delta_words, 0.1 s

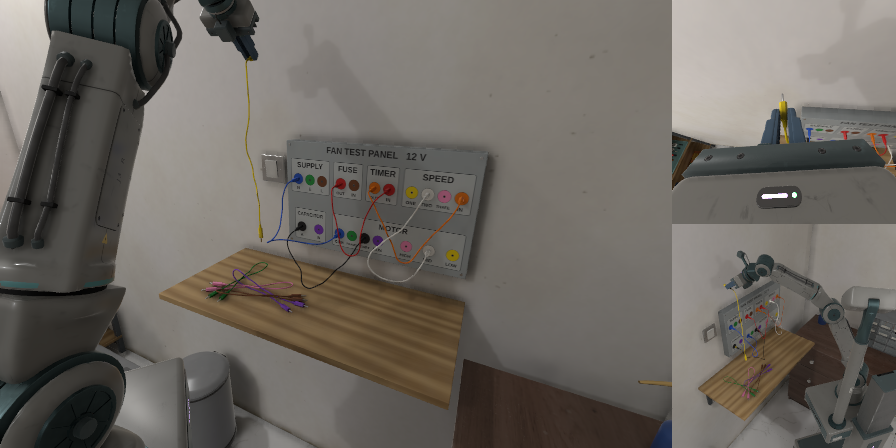R -215 -133 863, 22 58 79, 96 1 -28, 10. Base. Camera 487, 1 34 94, 100 -2 0

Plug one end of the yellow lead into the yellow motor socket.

R right 0 close 10 B500500500
